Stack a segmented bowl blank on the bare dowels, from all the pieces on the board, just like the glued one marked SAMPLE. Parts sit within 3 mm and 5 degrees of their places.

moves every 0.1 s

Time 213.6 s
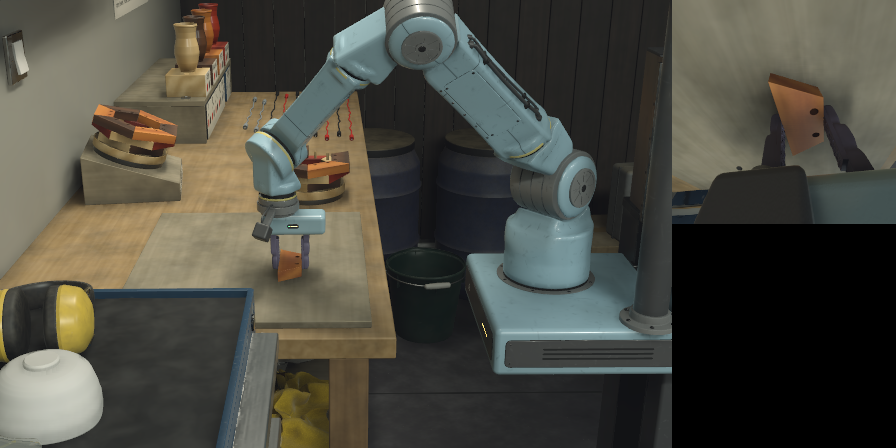C520 R479646597500600500600500501037e534543566

R501472505500501500500
R502465512500503500500
R504466526500509500500
R506472541500515500500
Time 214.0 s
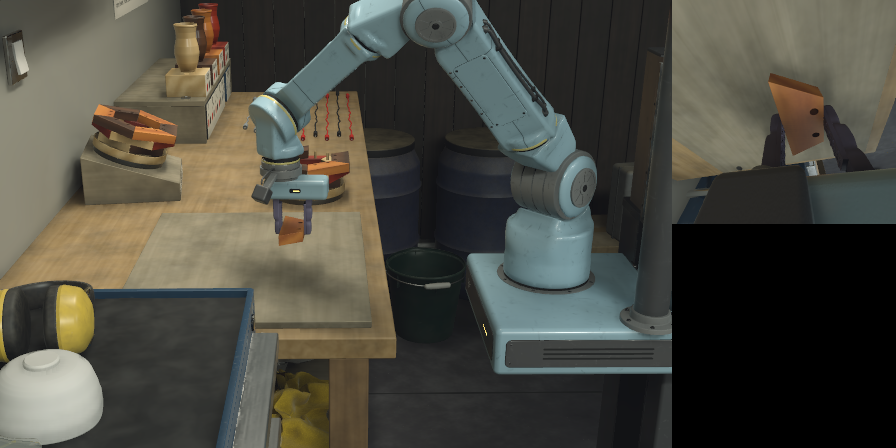C520 R480634603500600500600500495037e539536570

R507479551500522500500
R508485554499527500500
R508490556500529500500e486504517
R508493557500529500500e482507517
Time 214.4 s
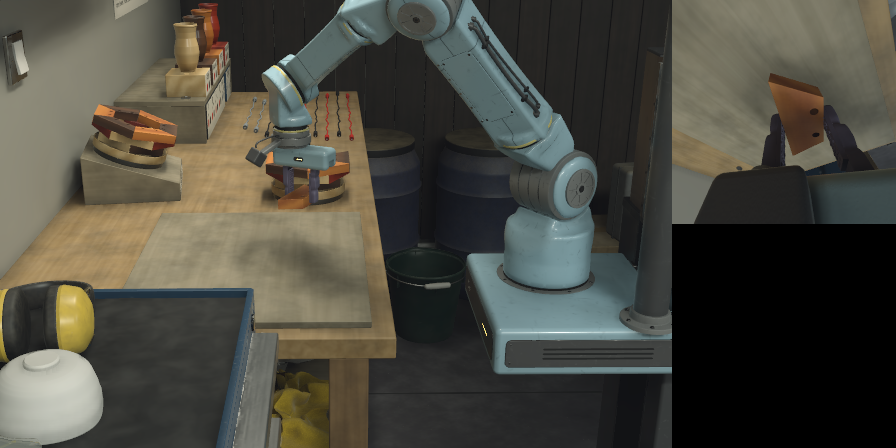C520 R484626629499600500588500453037e536535579

R508495556500528500500
R509496558500529500500
R509498556500528500500
R509498556501529500500
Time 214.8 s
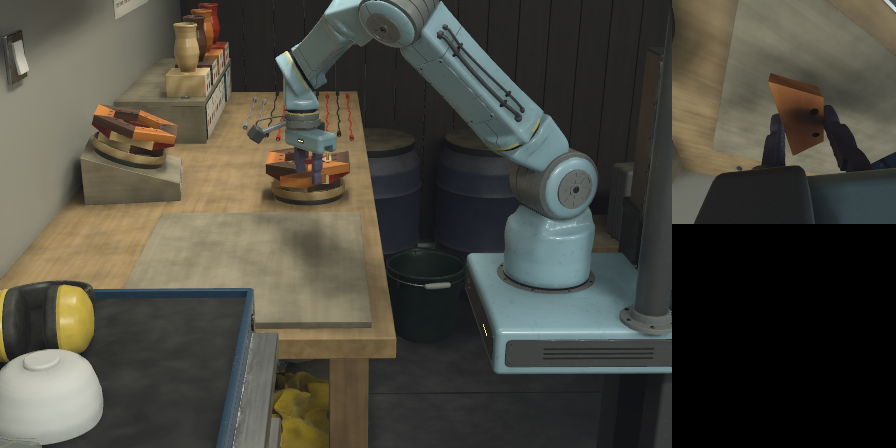C520 R488625654499600500560500420037e527539589

R509499557501529500500
R509500556500528501500
R509500558500528501500
R508500557501528500500
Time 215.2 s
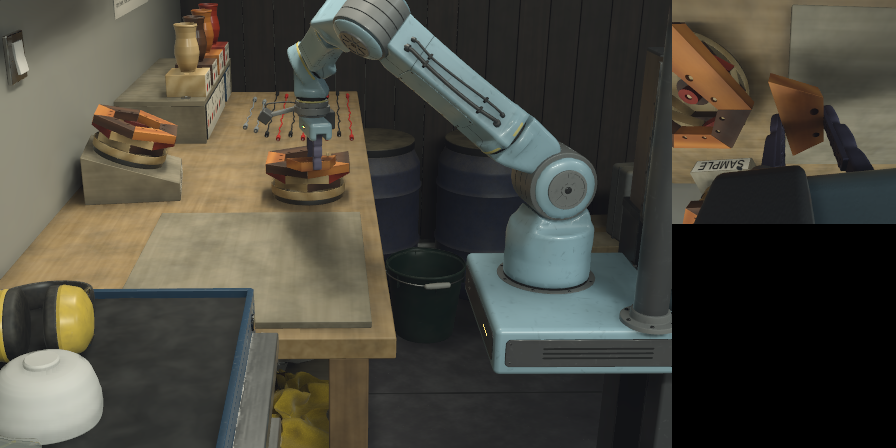C520 R491624680499600500521500402037e518546604

R508501556501529500500
R509501557500529501500
R509501557500528501500
R509502558501528500500e490529546
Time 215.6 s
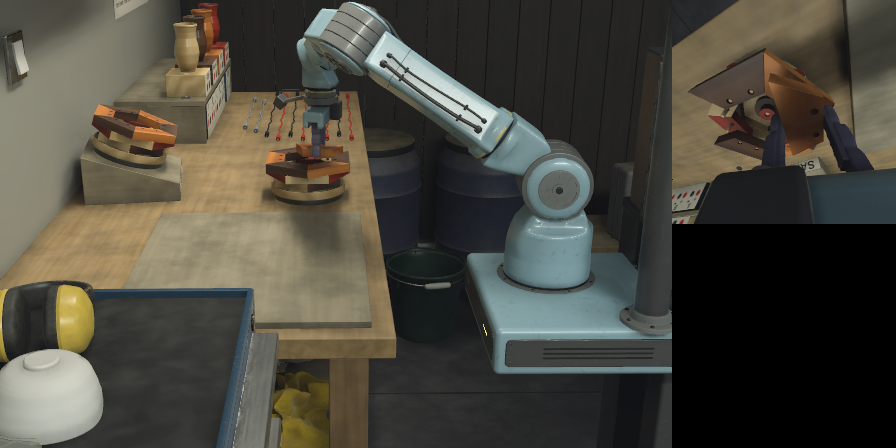C520 R495625705499600501477500403037e511556623

R509503556501525500500e494529547
R509504554501520500500
R508504546501512501500
R505505536500506501500
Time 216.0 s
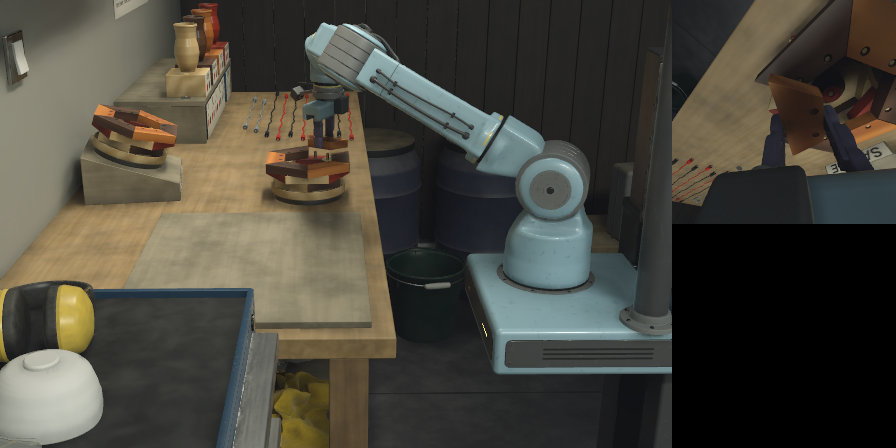C520 R499627726499600501452501412037e511567643

R503505524
R502505514501500500500
R500503505501500500500
hold
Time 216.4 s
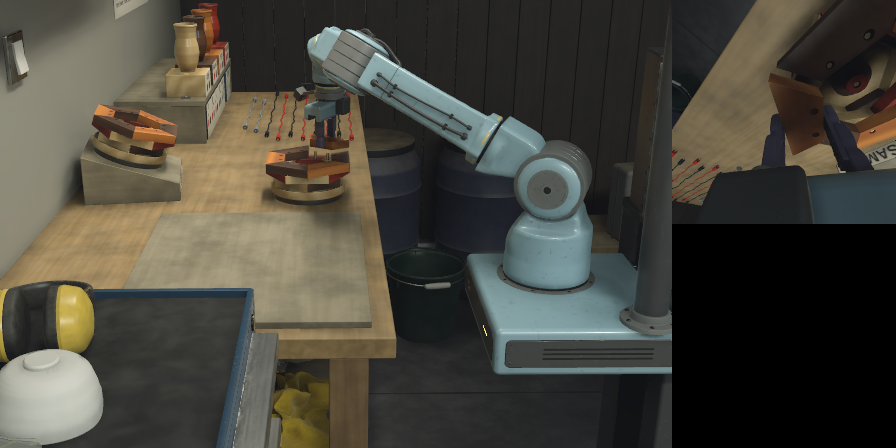C520 R499629732499600502451501413037e512571650

R500500500
hold
R500500500
R499502499
R498503498
R498504498
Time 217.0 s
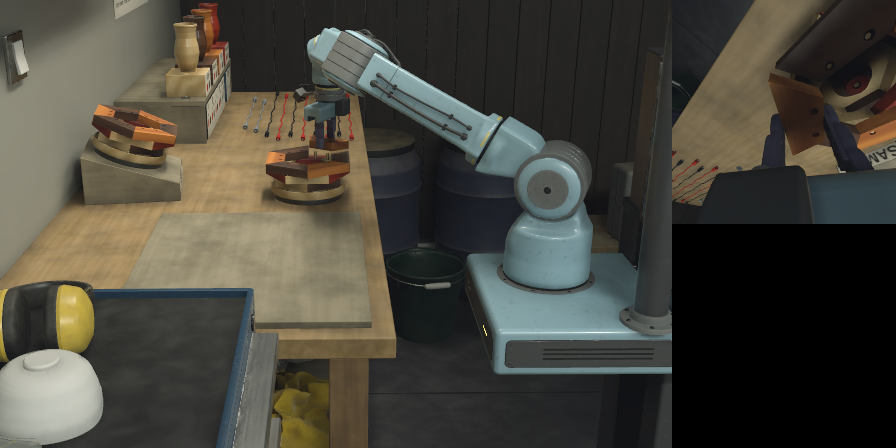C520 R499629732499600502451501413037e512571650

R499505498
R500506499
R500505500
R500505500
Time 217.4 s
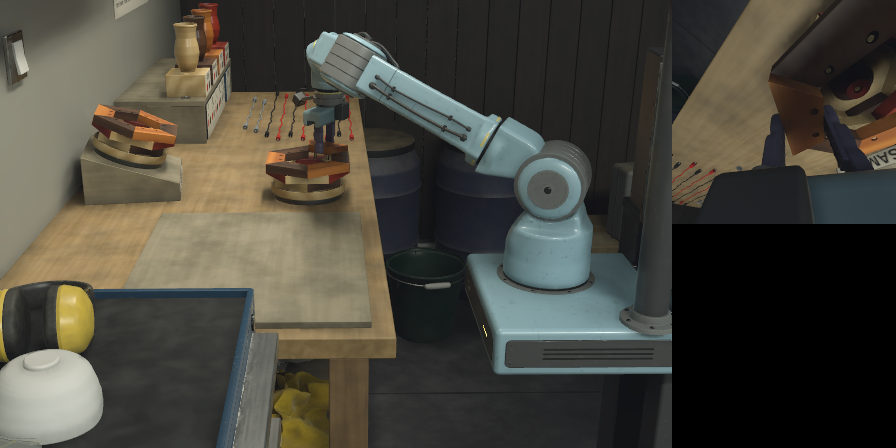C520 R499632731499600502451501413037e511572649

R500505500
R500506500
R500506500
R500505500
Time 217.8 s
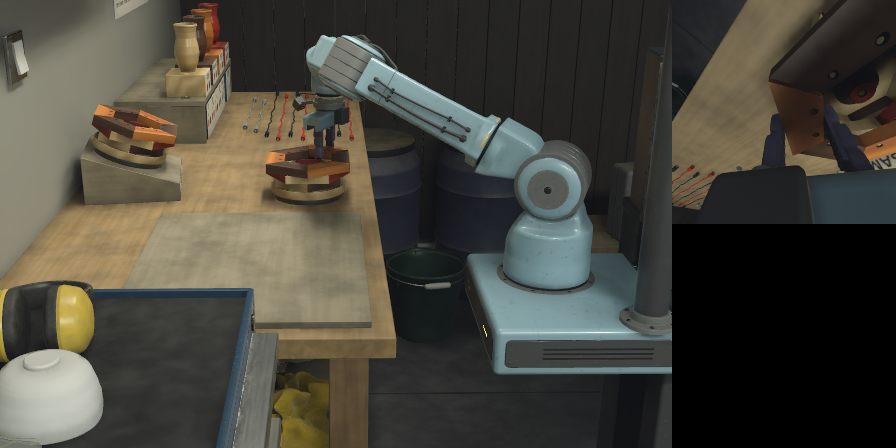C520 R499634731499600502451501413037e510573649

R500503500
hold
hold
R500501500500500500510
R500501500500500500508
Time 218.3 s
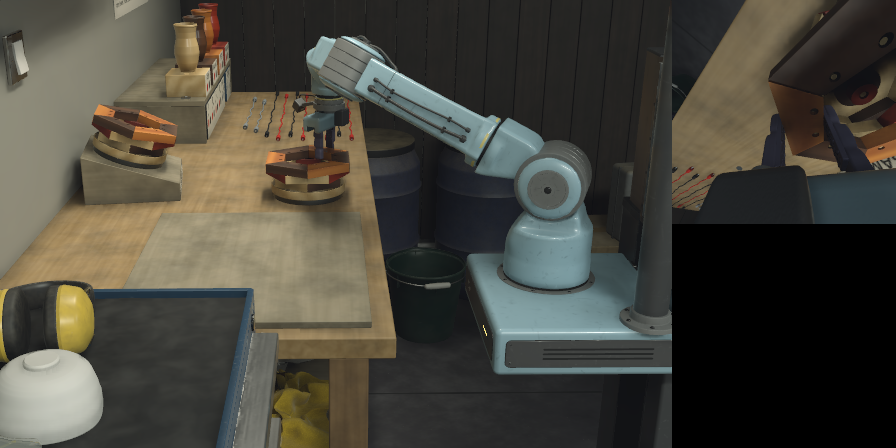C520 R499635731499600501451501413037e510574650

hold
hold
hold
hold
R501493501
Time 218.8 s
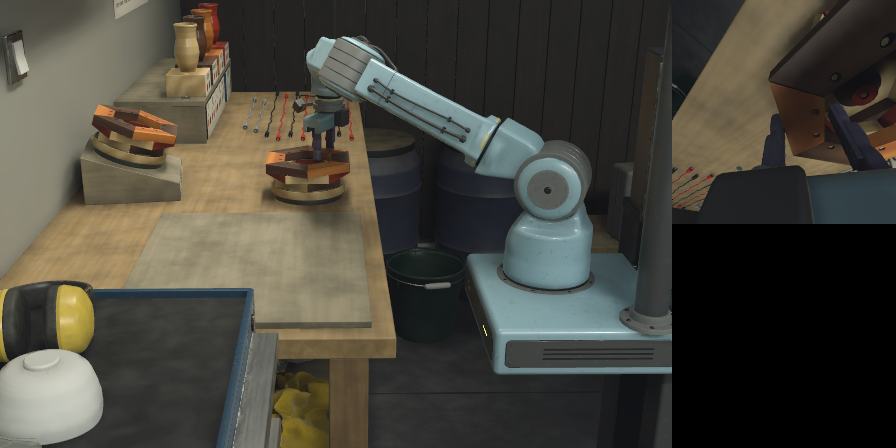C520 R499635731499600502451501413045e510574650

R501485502500500500527
R501473501
R501463499
R504456495
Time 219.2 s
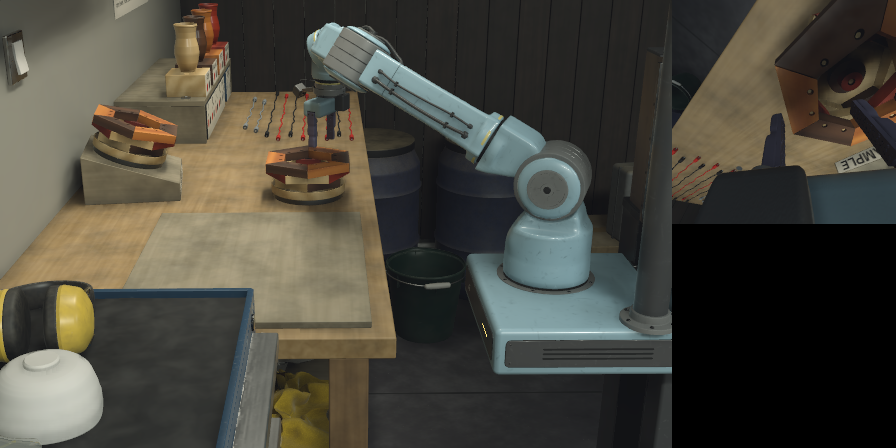C520 R499626731499600502451501413066e513568650

R506456492
R508462488e507479488
R511470485
R515479480
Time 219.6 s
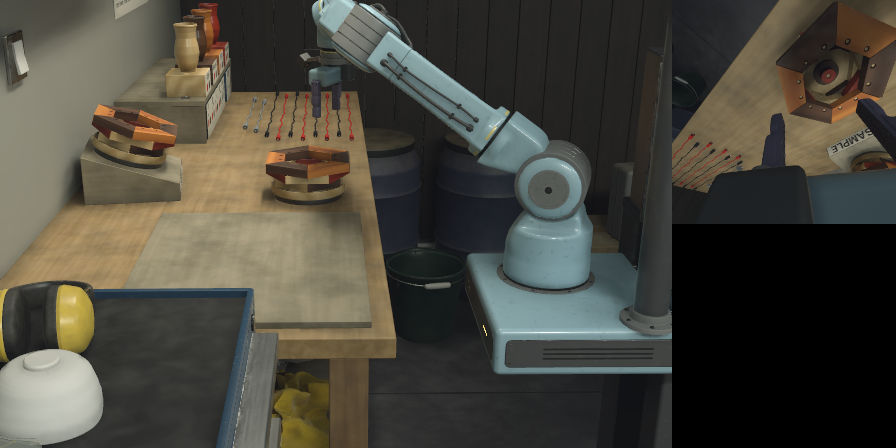C520 R502609727499600502451501413072e517558645

R519486475
R522494470
R524500467500499499500
R522504470
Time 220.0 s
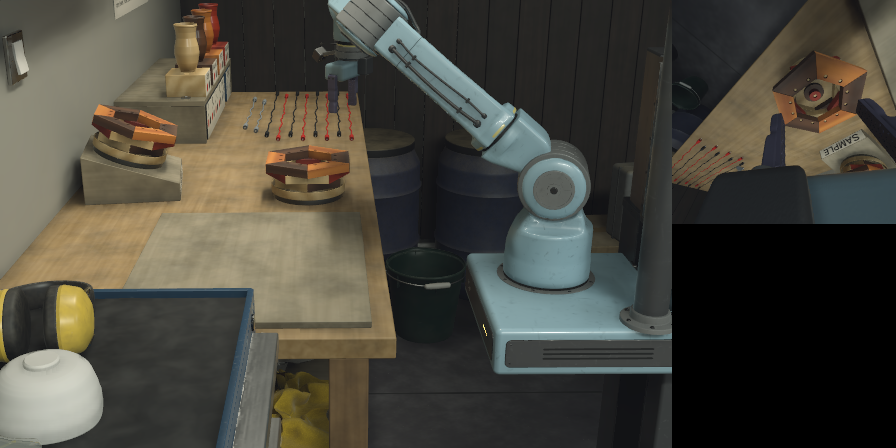C520 R512604714499600502452501412072e519549631

R518507475
R512508484
R506507492
R502505498
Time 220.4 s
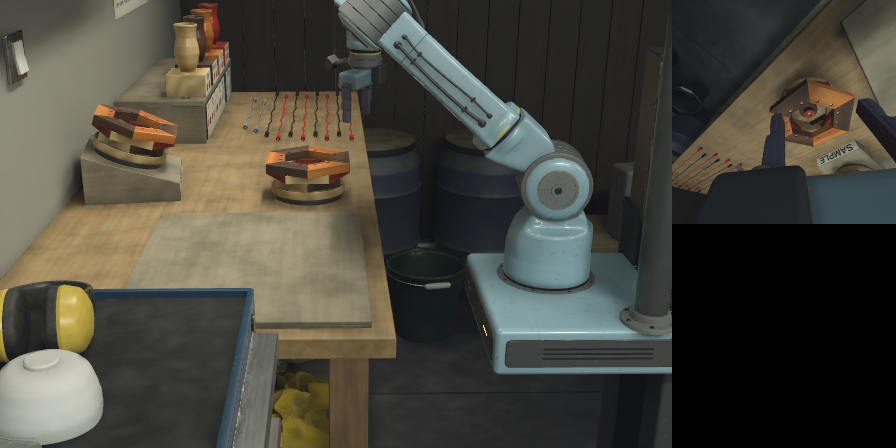C520 R518607707500600502452502412072e520546624

hold
hold
hold
hold
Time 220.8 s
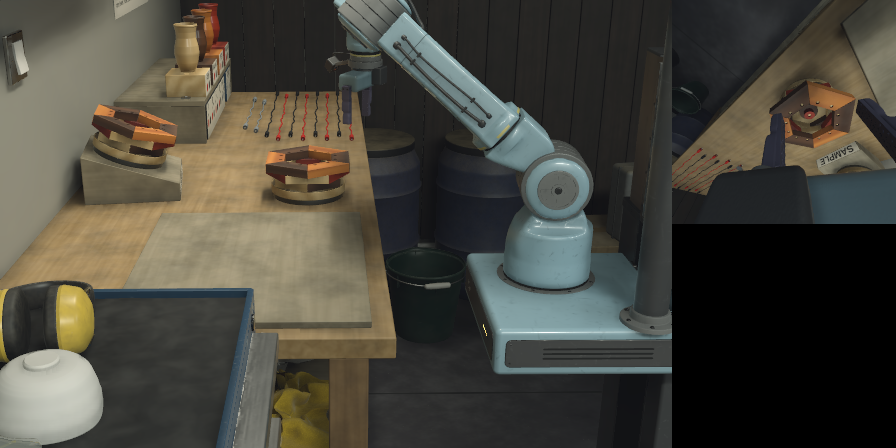C520 R518607707500600502452502412072e519546624

hold
hold
hold
hold
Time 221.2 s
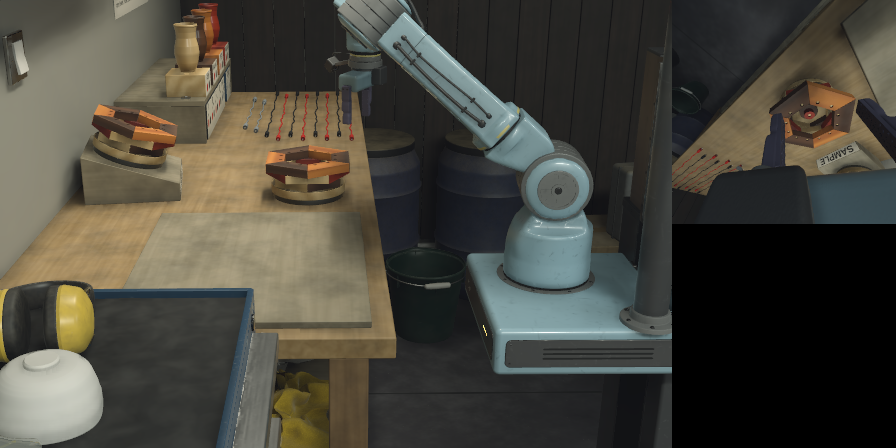C520 R518607707500600502452502412072e519546624

done
